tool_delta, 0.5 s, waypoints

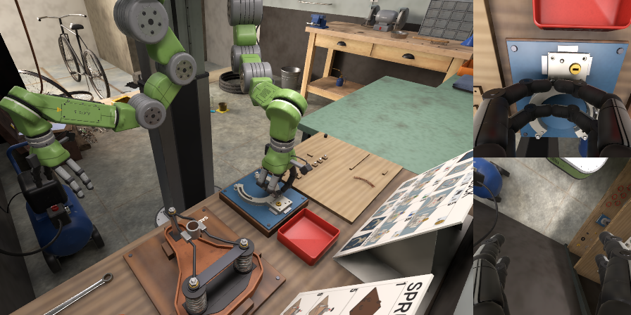R -502 520 584, 0 100 0, 96 0 -28, 126, tips 18 -74 147, 18 74 147, -18 74 147, -18 -74 147. L 118 511 558, 0 100 0, -74 0 -67, 2, tips 19 9 131, 18 -9 131, -18 -6 129, -18 6 129. Base. Camera 1365, 1 58 82, 100 -1 0

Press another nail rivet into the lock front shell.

R500500500 L500500502500500500498t500496497i500506496m500503498r500497498 B500500500
